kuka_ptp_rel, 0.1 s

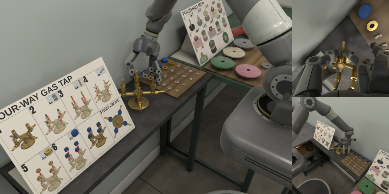R joints 2 41 -19 101 -118 -53 -85, 645 -81 99, 18 30 -94, -66 -67 -34, 8, tips 0 -17 175, 30 97 175, 0 15 178, -30 98 175. Torso joints 755. Base. Camera 9 666 727, 49 -62 -61, -79 -62 0

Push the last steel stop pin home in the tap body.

PTP_REL {A1 -0.49, A2 -0.30, A3 -0.27, A4 0.46, A5 0.00, A6 1.34, A7 -0.22}
SET_index({index_x 0.0, index_y 4.4, index_z -3.4})
SET_ring({ring_x 0.0, ring_y 4.4, ring_z -2.4})
